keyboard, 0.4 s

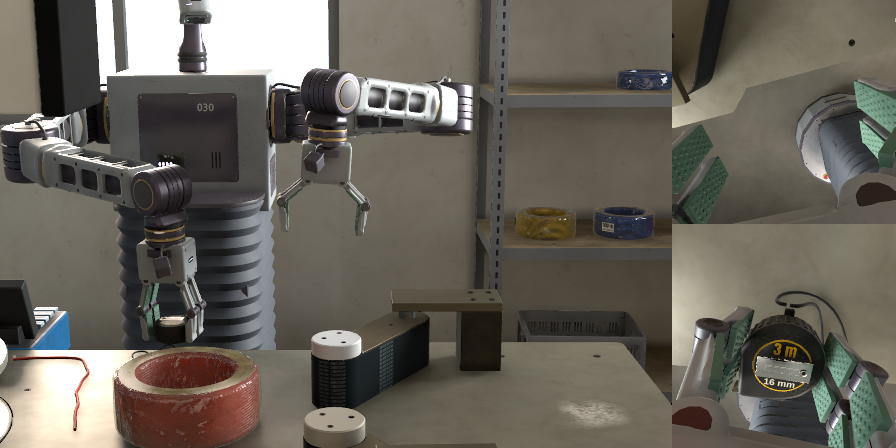R -271 514 1550, 3 100 4, -97 2 23, 62. L -26 367 1612, -7 100 -1, -100 -7 -3, 112. Camera 576, 0 22 98, 100 1 0

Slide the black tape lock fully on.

R> r19 i6 e15 l3 x10 L> a49 f10 s3 k1 q6 j10 x42
